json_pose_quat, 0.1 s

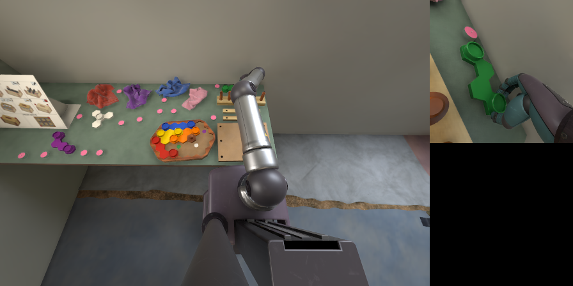R 783 -58 29, 10 -17 -98, 89 46 1, 38, tips 15 19 124, 24 72 126, 6 72 125, -10 40 61, -21 40 55. Base. Camera -39 156 801, 43 0 -90, 0 -100 0
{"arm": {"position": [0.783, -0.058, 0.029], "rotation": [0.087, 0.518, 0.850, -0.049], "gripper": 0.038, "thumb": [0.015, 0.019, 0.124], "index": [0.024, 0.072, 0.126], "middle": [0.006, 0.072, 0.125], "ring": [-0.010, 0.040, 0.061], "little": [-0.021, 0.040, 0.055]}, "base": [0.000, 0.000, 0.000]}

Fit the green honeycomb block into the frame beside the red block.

{"arm": {"position": [0.783, -0.058, 0.028], "rotation": [0.087, 0.517, 0.850, -0.049], "gripper": 0.023, "thumb": [0.018, 0.052, 0.114], "index": [0.022, 0.055, 0.121], "middle": [0.005, 0.057, 0.120], "ring": [-0.010, 0.041, 0.058], "little": [-0.021, 0.041, 0.053]}}
